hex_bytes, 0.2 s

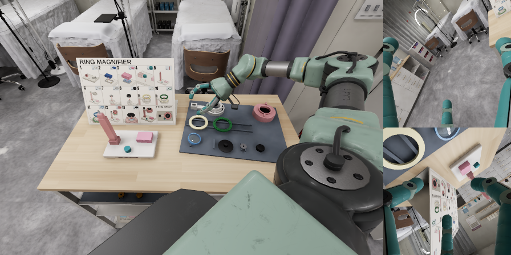R 31 478 538, -75 65 -14, -56 -73 -40, 78, tips 0 -47 147, 41 24 147, -41 23 147. L -516 302 -202, -41 10 91, 90 19 39, 142, tips 0 82 147, 71 -41 147, -71 -41 147. Base. Head -40 49. Camera 1423, 0 75 66, 100 0 0

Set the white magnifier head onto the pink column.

7B06F774E9B28A05E4734800800800800800800800800800800800800800800800000800800800800800800800800800800800800800800
